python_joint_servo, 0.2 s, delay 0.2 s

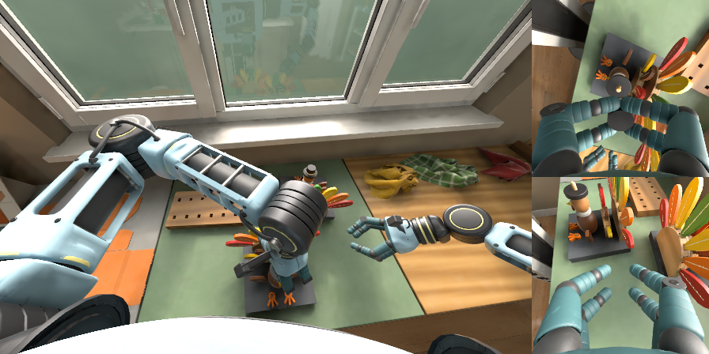R joints 83 96 -111 124 126 -50 2, 323 -232 134, 2 73 -69, 100 -1 2, 23, tips 19 -20 131, 19 20 131, -19 20 131, -19 -20 131. L joints 88 12 -88 130 -91 93 151, 230 -19 210, 0 0 -100, 83 56 0, 0, tips 19 7 105, 19 -8 106, -19 -11 108, -19 11 108. Torso joints 687. Base. Camera 128 4 631, 62 6 -78, 9 -100 0
right.servo_j([1.447, 1.672, -1.943, 2.166, 2.200, -0.872, 0.043])
right.gripper.move(0.023)
right.move_thumb(0.019, -0.020, 0.131)
right.move_index(0.019, 0.020, 0.131)
right.move_middle(-0.019, 0.020, 0.131)
right.move_ring(-0.019, -0.020, 0.131)
left.servo_j([1.531, 0.208, -1.527, 2.265, -1.582, 1.626, 2.644])
left.gripper.move(0.000)
left.move_thumb(0.019, 0.007, 0.105)
left.move_index(0.019, -0.008, 0.106)
left.move_middle(-0.019, -0.011, 0.108)
left.move_ring(-0.019, 0.011, 0.108)
torso.move(0.687)
base.move(0.000, 0.000, 0.000)

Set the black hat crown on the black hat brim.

right.servo_j([1.447, 1.673, -1.943, 2.166, 2.202, -0.872, 0.041])
right.move_index(0.019, 0.021, 0.131)
right.move_middle(-0.019, 0.019, 0.131)
right.move_ring(-0.019, -0.019, 0.131)
left.servo_j([1.467, 0.198, -1.659, 2.253, -1.721, 1.554, 2.622])
left.move_thumb(0.019, 0.004, 0.104)
left.move_index(0.019, -0.003, 0.102)
left.move_middle(-0.019, -0.002, 0.101)
left.move_ring(-0.019, 0.002, 0.101)
